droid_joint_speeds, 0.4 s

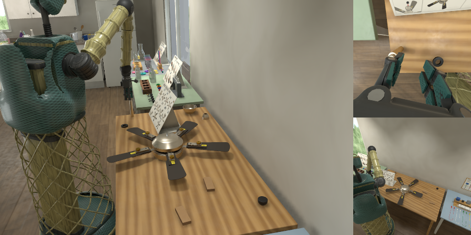R joints 129 3 17 118 -53 -20 129, 617 -96 953, 0 0 -100, -93 -36 0, 48. Torso joints 784. Base. Camera -1208 -1509 1708, 81 44 -39, 46 -89 -4

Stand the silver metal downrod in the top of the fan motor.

[-0.11, 0.08, 0.18, -0.29, 0.03, -0.30, -0.11, 0.57, -0.002, 0.000, 0.000, 0.000]
